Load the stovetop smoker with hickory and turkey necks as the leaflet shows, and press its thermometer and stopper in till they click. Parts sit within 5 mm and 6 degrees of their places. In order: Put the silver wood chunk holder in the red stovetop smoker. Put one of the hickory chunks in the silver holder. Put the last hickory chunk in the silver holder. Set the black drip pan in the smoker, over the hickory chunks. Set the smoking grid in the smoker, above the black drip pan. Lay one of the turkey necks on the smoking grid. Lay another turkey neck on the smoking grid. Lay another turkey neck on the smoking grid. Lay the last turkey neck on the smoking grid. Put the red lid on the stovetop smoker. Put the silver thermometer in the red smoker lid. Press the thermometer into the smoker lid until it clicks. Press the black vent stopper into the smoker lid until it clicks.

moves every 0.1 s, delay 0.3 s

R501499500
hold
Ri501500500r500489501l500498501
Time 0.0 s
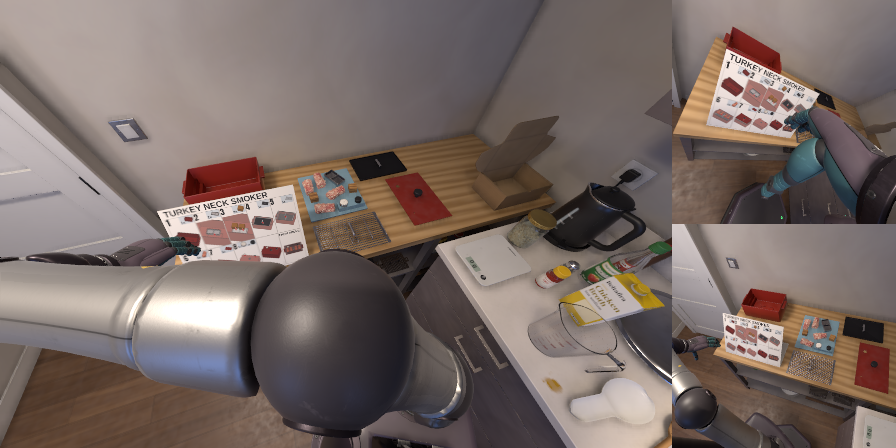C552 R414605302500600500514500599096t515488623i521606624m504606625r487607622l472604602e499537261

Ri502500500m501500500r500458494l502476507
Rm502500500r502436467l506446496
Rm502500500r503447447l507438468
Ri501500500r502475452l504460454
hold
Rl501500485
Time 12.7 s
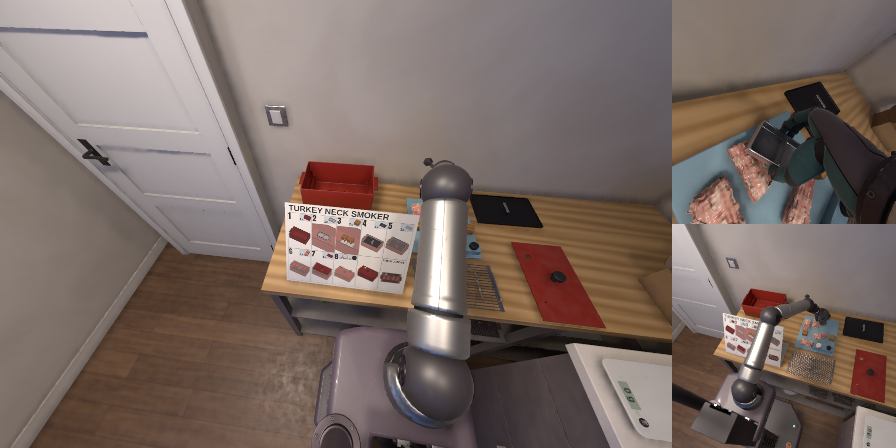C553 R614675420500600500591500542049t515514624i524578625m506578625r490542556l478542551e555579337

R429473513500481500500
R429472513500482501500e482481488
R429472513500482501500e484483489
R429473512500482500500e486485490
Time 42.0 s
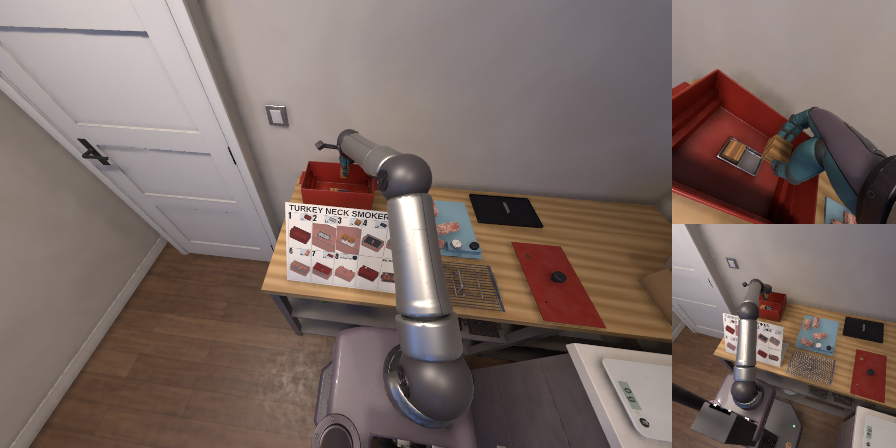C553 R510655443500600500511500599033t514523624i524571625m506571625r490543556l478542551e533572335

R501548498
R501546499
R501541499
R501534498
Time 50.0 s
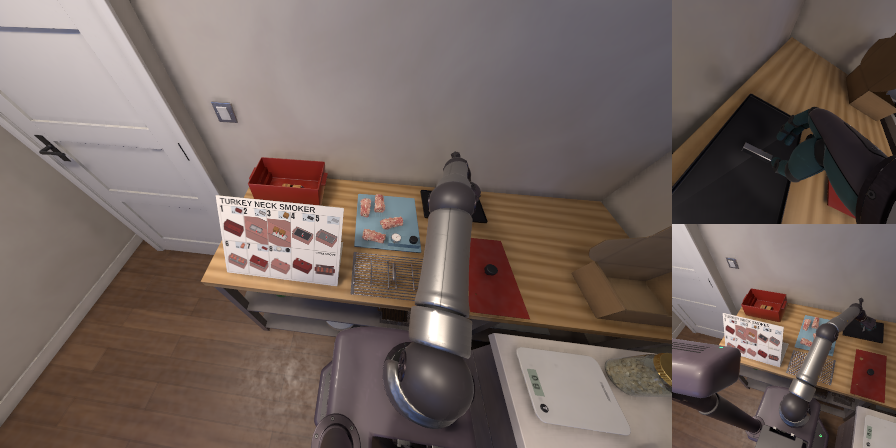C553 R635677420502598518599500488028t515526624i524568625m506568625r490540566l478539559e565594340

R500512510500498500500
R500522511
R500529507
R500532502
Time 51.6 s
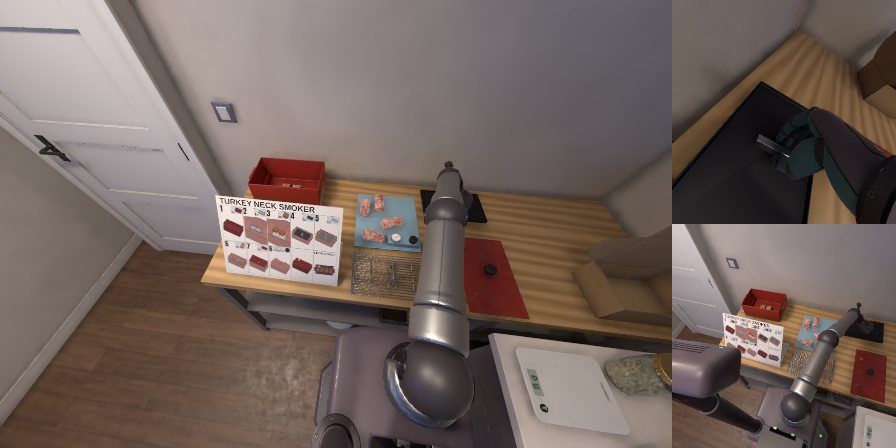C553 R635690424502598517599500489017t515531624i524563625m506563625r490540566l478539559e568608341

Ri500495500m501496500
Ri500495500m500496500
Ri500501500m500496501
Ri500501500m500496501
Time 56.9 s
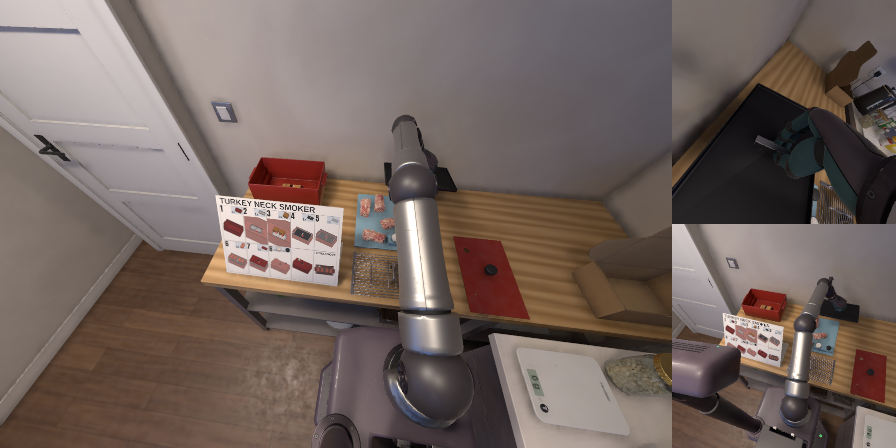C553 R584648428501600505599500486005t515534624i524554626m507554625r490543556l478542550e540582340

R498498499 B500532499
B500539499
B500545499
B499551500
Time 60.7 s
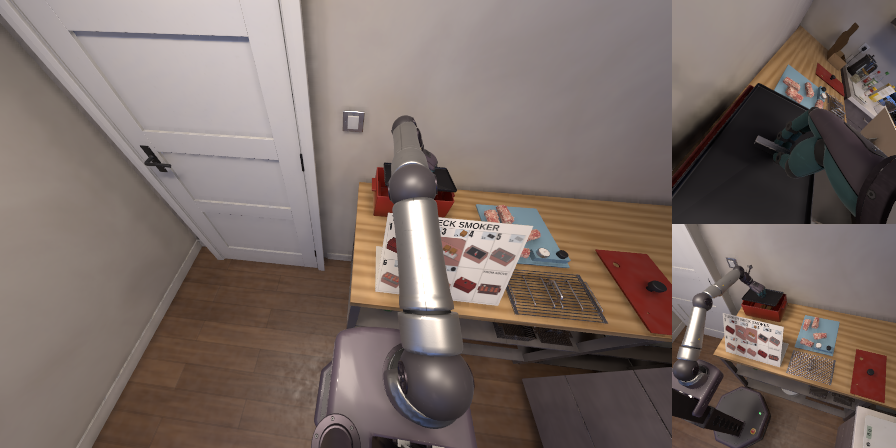C553 R584649428501600506599500486005t515534624i524554625m507554625r490543556l478542550e539581339

R500517498
R500516500
R501512506
R502509511501500500500
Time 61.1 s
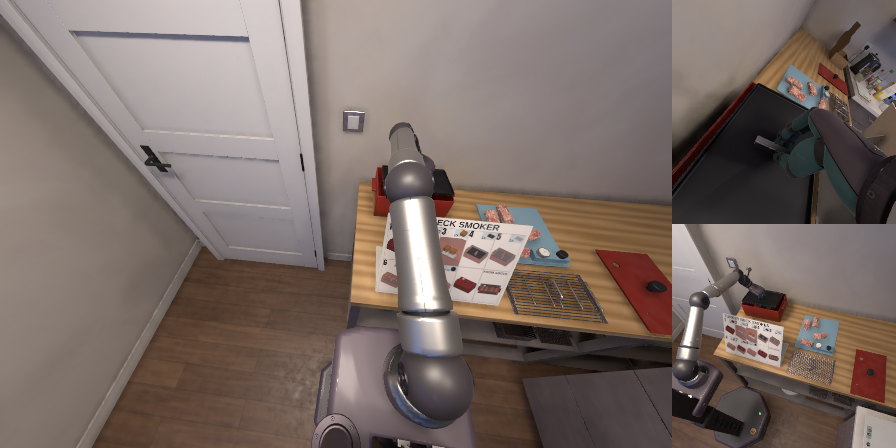C553 R583653427502600509599499487005t515534624i524554625m507554625r490543556l478542550e537580338

R502508510502500500500
R501510505504500500500
R501514498506500500500
R500516495508500499500
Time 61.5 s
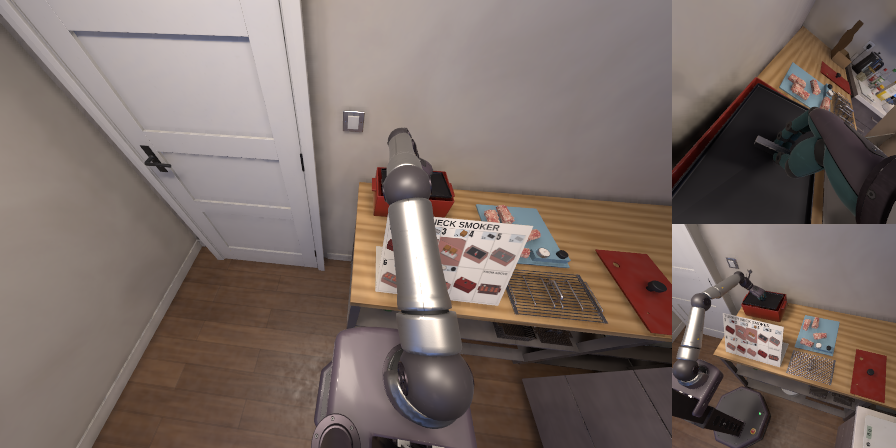C553 R583657429503600510599499487005t515534624i524554625m507554625r490543556l478542550e538583340

R500514495
hold
hold
hold
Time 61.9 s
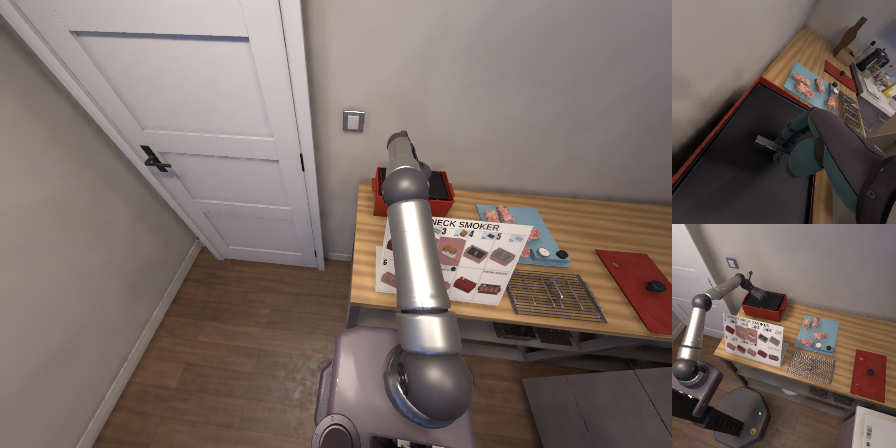C553 R583661430503599514599499487005t515534624i524553625m507554625r490543556l478542550e537584340

hold
hold
R501501498502501501500
R501503497504501501500
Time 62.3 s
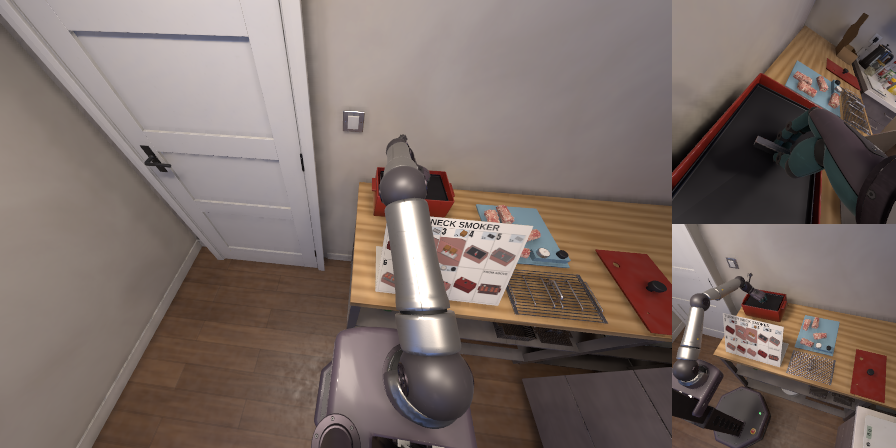C553 R583664429504598517599499487005t515534624i524553625m507554625r490543556l478542550e535583340

R501507496505501501500
R501509496505501500500
R500513497
R500515498
R500519499
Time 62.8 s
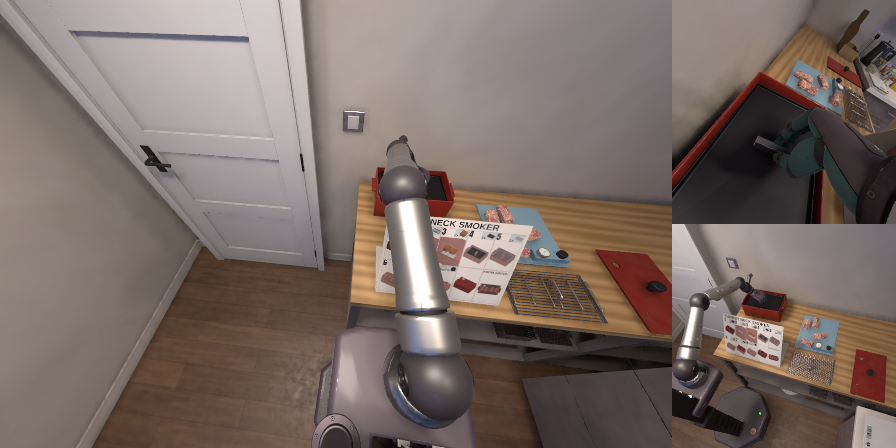C553 R583665429503598520599500486005t515534624i524553625m507554625r490543556l478542550e535582339

R501522498
R501524498
R501524498
R500520499
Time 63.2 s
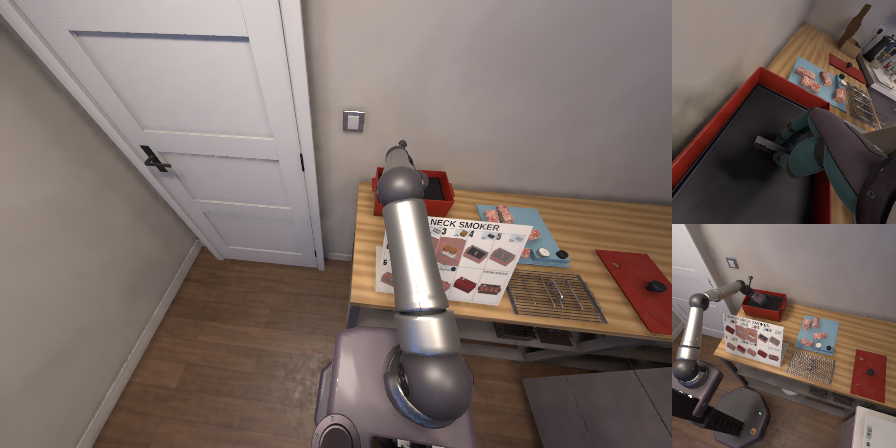C553 R583670429503597522599500485005t515534624i524553625m507554625r490543556l478542550e534584340

R501515499
hold
R501504498
hold
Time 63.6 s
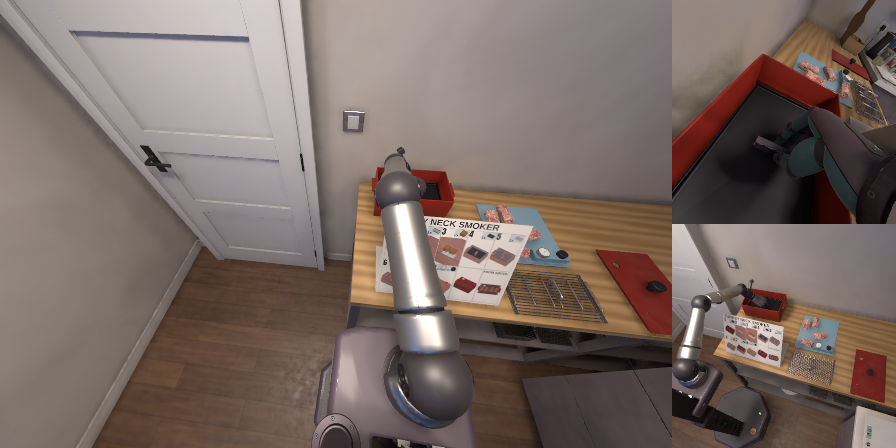C553 R583677429503597522599500485005t515534624i524553625m507554625r490543556l478542550e534588341

hold
hold
Rt505538481i495479489m498481488
Rt501514496i498493497m499493497
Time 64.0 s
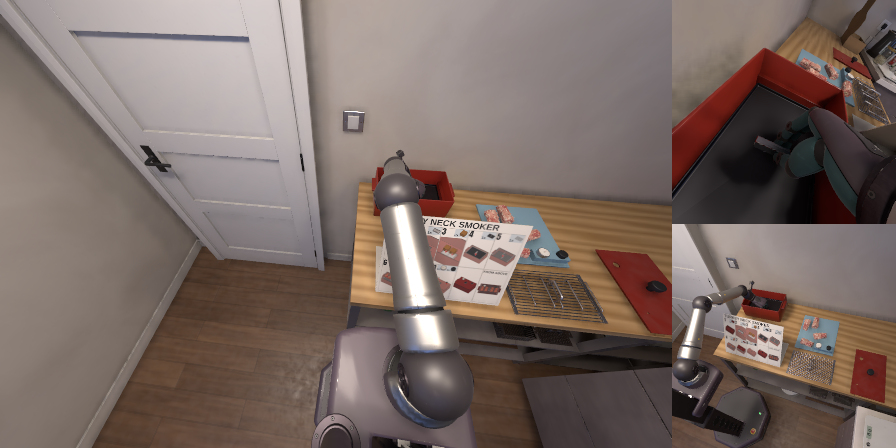C553 R583680429504597523599500485005t515534624i524553625m507554625r490543556l478542550e534590342

Rt500499500i500501500m500501500
Rt500497500i501503500m501503500
Rt500496500i501505500m501505500
Rt500492500i501513500m500512500r500498504l500499503
Rt500494500i500511500
Rt500498500i500507500m499506500r500498507l501498506
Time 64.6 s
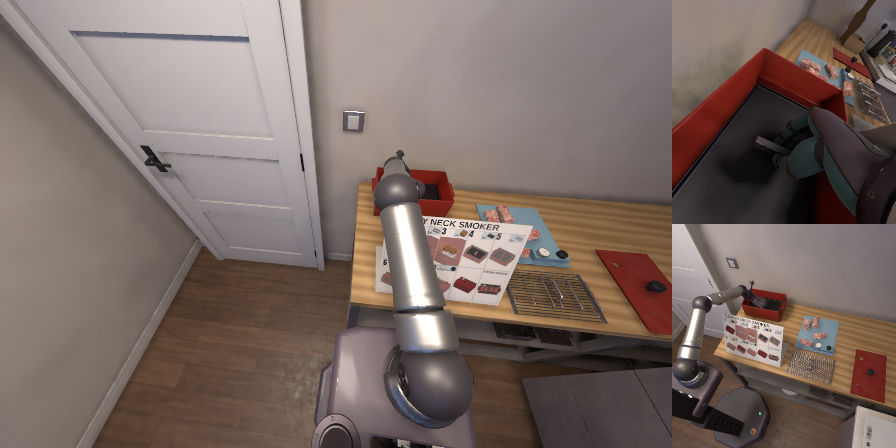C553 R583680429504597523599500485011t515531624i524556626m507557625r490543556l478542550e534590342

Ri499501500r500500504l500499503
Rt500502500r500500503
R501498499r500500502l500500502
R503488499r500500502
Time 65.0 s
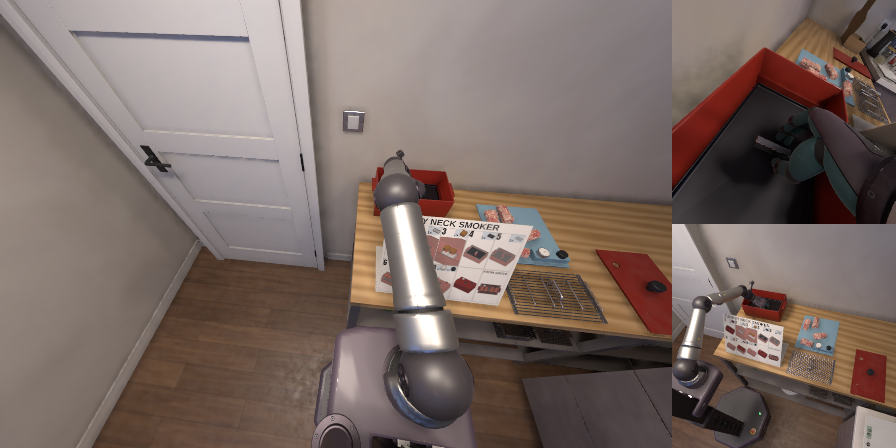C553 R583680429503597523599500485027t515525624i524567625m507567625r490541561l478540555e534590342

R508476499t500494500i500507500m500507500r500500502
R521462498499500501500t500491500i500510500m500510500r500500502l501500502
R537454497498500501500
R551452495497500501500r500499501
R560454493497499501500
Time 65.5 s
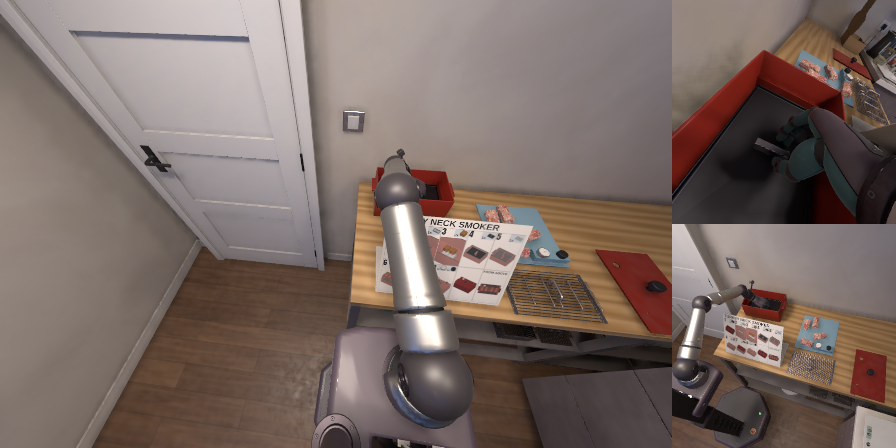C553 R584678429504597523599500485027t515526624i523567626m506567625r490541564l478540557e534588341

R565458491496499500500
R568464489496499500500l500499501
R571475485496499500500
R574487482496499501500
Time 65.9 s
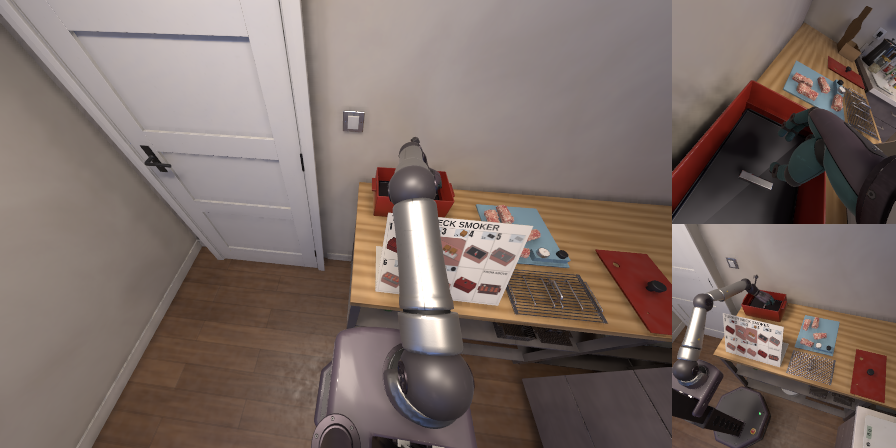C553 R596664428503598520599500485043t515518624i523576626m506576625r490540566l479540559e542582340

R574497478496499501500
R574503475495499501500
R572506471495499500500
R571509467495499500500
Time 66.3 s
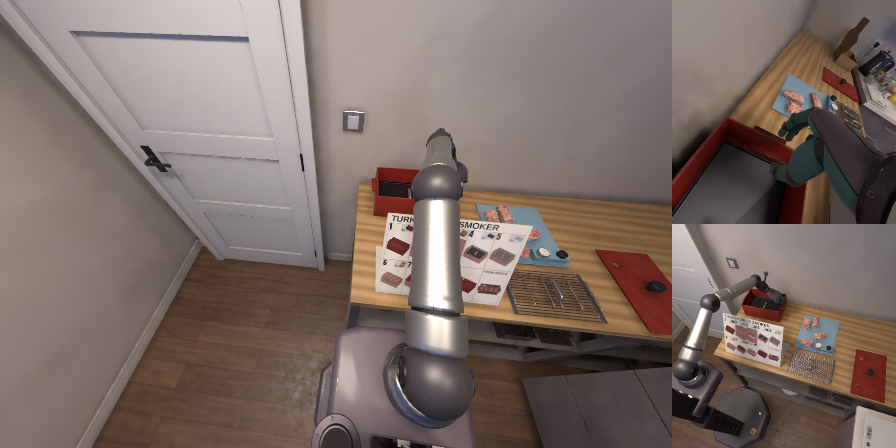C553 R617655424502599516599500487044t515518624i523576626m506576625r490540566l479539560e554581338

R568510463495499500500
R566511458495500501500
R562511454495500501500
R559510450495499500500
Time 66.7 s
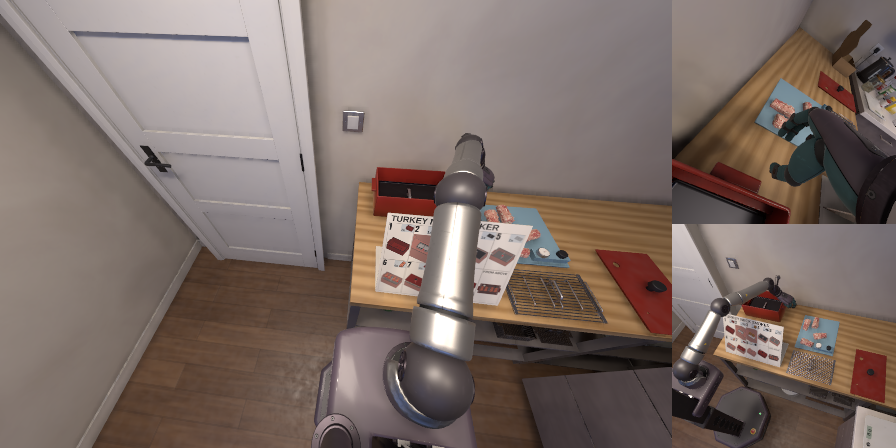C553 R639657416501599511599500488044t515518624i523576626m506576625r490540566l479539560e567585337

R555510446495499500500
R551510442495499500500e528490480
R546510438
R541511435
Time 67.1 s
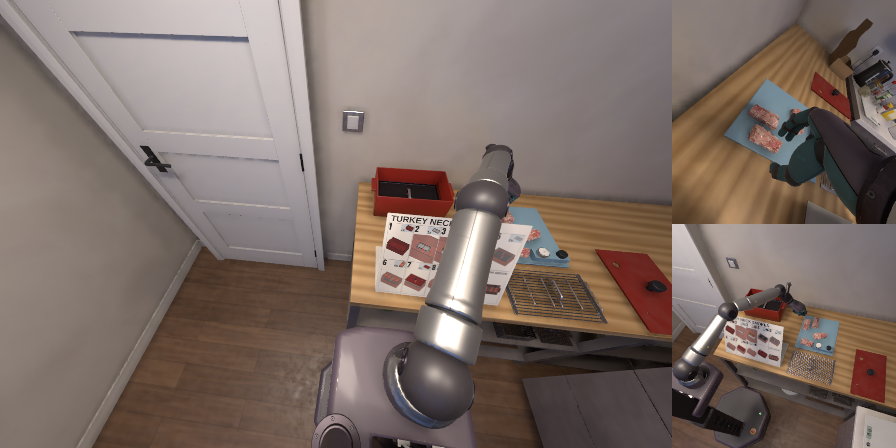C553 R658661403500600505599501488044t515518624i523576626m506576625r490540566l479539560e578587333

R536511432
R532511430499500500500
R528510428
R524511426
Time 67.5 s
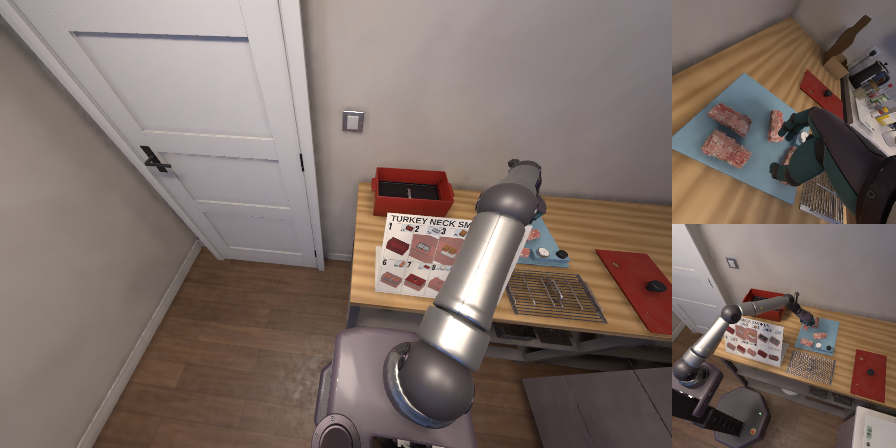C553 R673664385499600501599501489044t515518624i523576626m506576625r490540566l479539560e585583327

R520510425
R516510423
R513510423
R509511423
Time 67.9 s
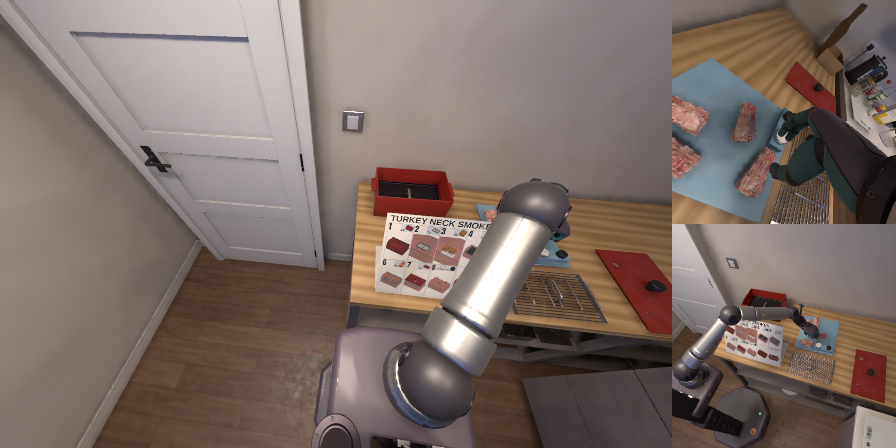C553 R683668364499600500599501489044t515518624i523576626m506576625r490540566l479539560e590576320

R506510425
R503510428
R501508439
R500506452
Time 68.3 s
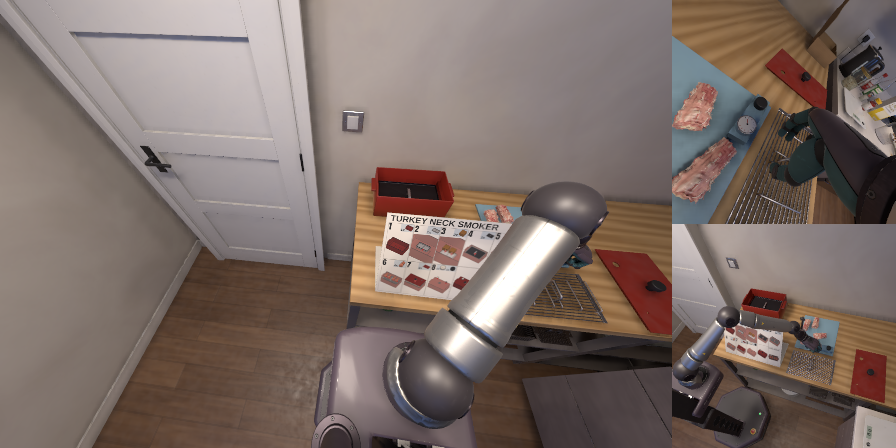C553 R688671342499600500599501489044t515518624i523576626m506576625r490540566l479539560e593569312

R499504469
hold
hold
hold
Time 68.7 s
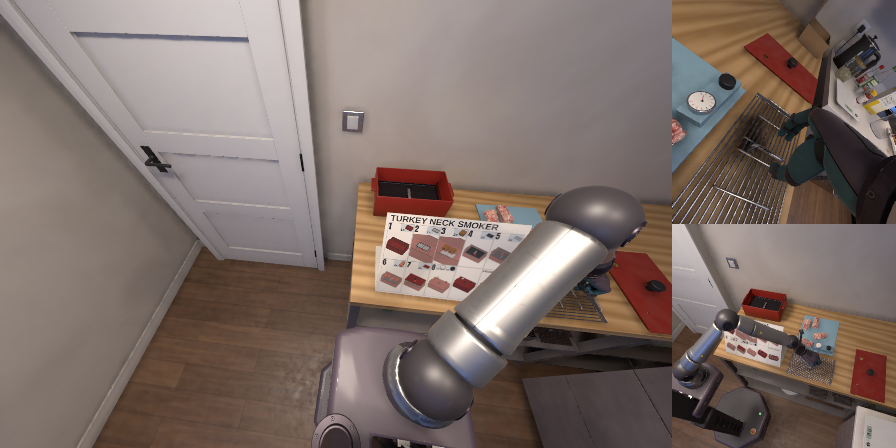C553 R689674322499600500599501489044t515518624i523576626m506576625r490540566l479539560e596565305

hold
hold
hold
hold
R498498500
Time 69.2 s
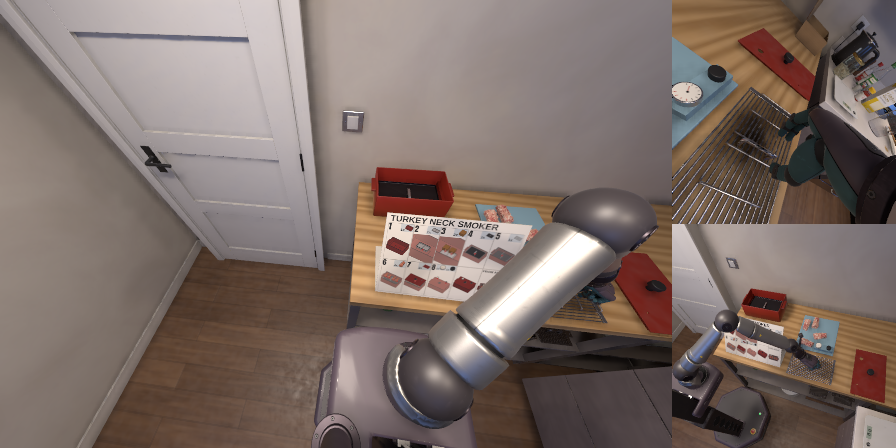C553 R689675318499600500599501489044t515517624i523576626m506576625r490540566l479539560e596564304

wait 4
R499502506500499499500
R499504511
R499508511
R499511507
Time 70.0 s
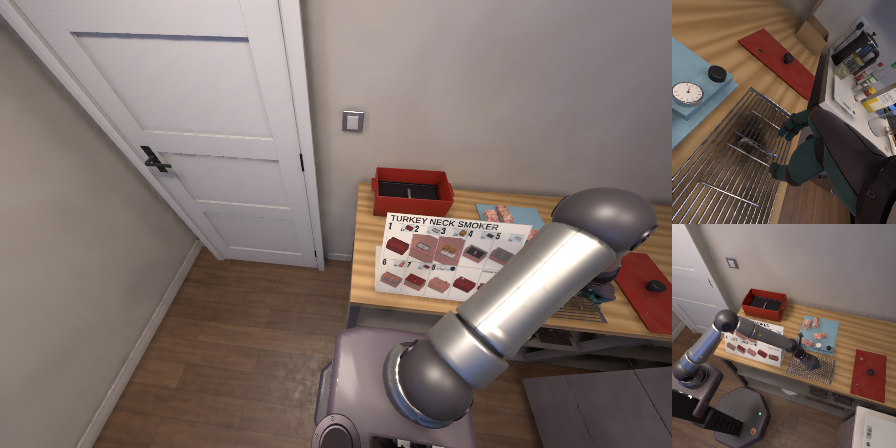C553 R688675318499600500599501489044t515517624i523576626m506576625r490540566l479539560e596564304

R499517502
R499523500
R499529500
R499533499
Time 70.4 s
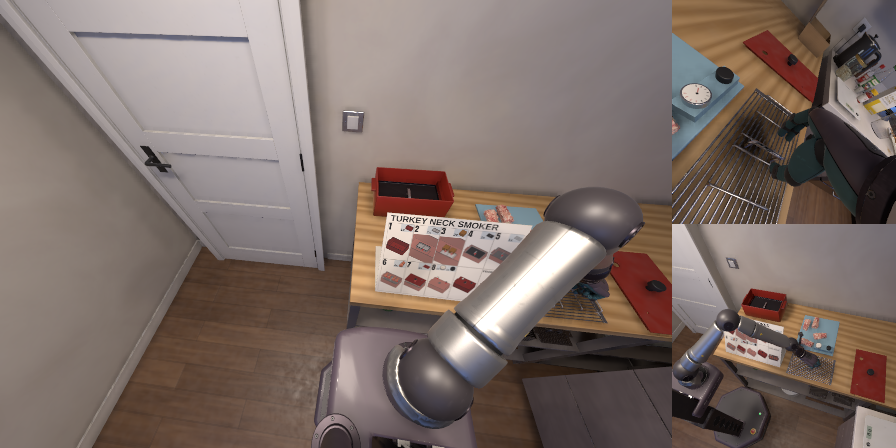C553 R688677321500600500599500490044t515517624i523576626m506576625r490540566l479539560e596566306

R499532499
R499527499
R499518499
hold
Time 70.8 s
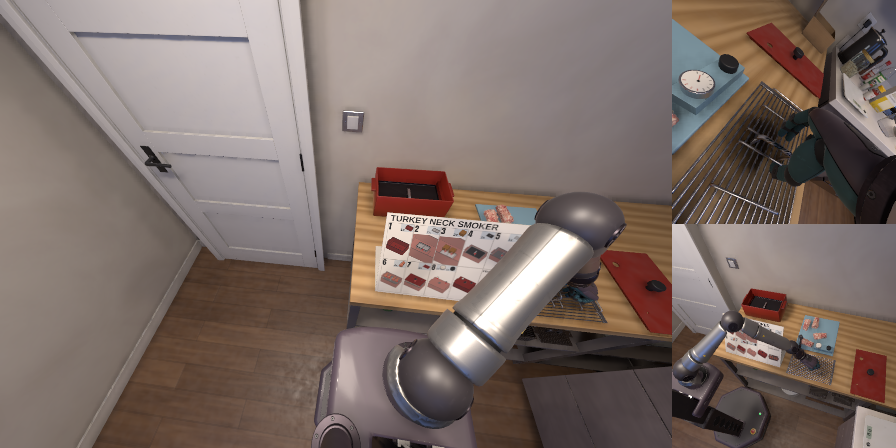C553 R688686322500600500599500490044t515517624i523576626m506576625r490540566l479539560e598572309

hold
Rt500506500i500494500m500494500
Rt500512500i500488500m500488500
Rm500488500
